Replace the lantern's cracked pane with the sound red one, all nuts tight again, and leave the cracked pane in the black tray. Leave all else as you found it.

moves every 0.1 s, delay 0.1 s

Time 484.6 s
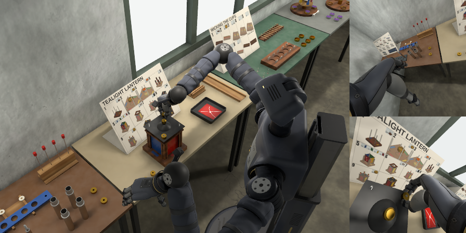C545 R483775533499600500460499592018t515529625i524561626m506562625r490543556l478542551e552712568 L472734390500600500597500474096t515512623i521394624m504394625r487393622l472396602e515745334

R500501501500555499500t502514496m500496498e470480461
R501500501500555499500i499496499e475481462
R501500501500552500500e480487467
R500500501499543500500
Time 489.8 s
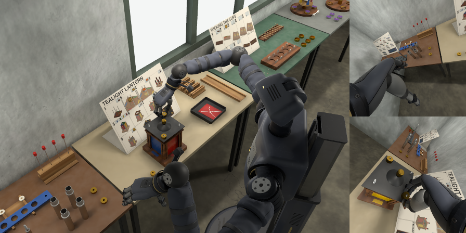C545 R483775533500600500417500444016t514531624i525563626m506562625r490540562l479539556e573725581 L472734390500600500597500474096t515512623i521394624m504394625r487393622l472396602e515745334

R500500500500540500500r500500497l500500498e500486498
R500500500500540500500e495483496
R500500500500542500500r500501497l500501498
R500500500500546500500
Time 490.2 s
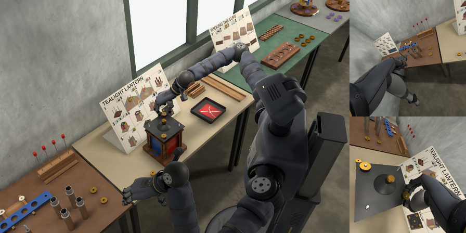C545 R483775533500600500400500500016t515531624i524563626m506561625r490540559l479539554e574720581 L472734391500600500597500474096t515512623i521394624m504394625r487393622l472396602e515745334

R500500500500550500500e468485483
R500500500500553500500t502512497r499501498l500501498
R499500500501554500500
R499500500501555500500e456492469
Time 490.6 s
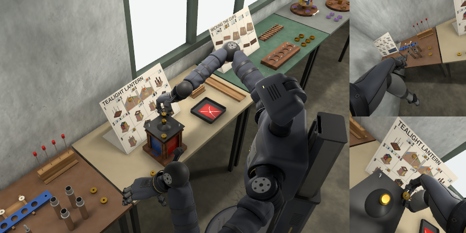C545 R483775533500600500427500568016t515530624i524562626m506561625r490542557l478541552e561714574 L472734390500600500597500474096t515512623i521394624m504394625r487393622l472396602e515745334

R499500501500555500500
R500500500500554499500i499494498m500497499r500501500e465486464
R500500500500554499500e470476460
R500500501500555499500e474481462
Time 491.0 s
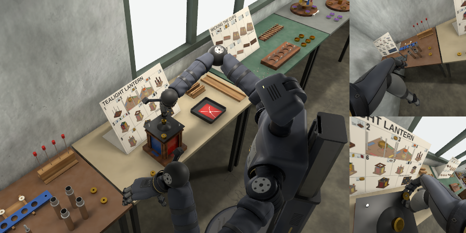C545 R483775533500600500498500600017t514529624i524561625m506560625r490542556l478541551e544711561 L472734391500600500597500474096t515512623i521394624m504394625r487393622l472396602e515745334

R500500501500553500500e479488467
R499500501499543500500t505513496
R499500501499531500500
R500500501499516500500
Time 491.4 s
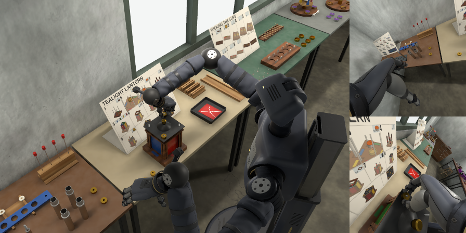C545 R483775533500600501562499578017t513529624i524561625m506561625r490543556l478541551e535705548 L472734390500600500597500474096t515512623i521394624m504394625r487393622l472396602e515745334

hold
R499500501499501500500
hold
hold
